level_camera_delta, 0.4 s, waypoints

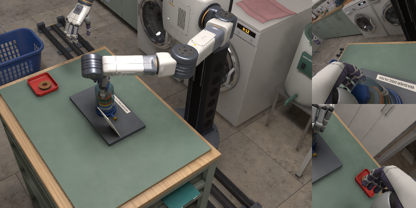R -288 910 1332, 0 100 0, -56 0 -83, 66, tips 15 6 124, 21 87 125, 4 88 126, -12 88 122, -28 90 109. L -169 968 1070, -1 100 0, -5 0 -100, 67, tips 17 -8 125, 21 -89 125, 4 -90 125, -12 -84 121, -27 -83 111. Base. Camera 2024, 2 70 72, 100 -3 0

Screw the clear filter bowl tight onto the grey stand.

R501500499500500500499t500500500i500500500m500500500r500500500l501500500 L501499501500499499485t497484499i499509500m501506500r500500500l499497499 B500500500
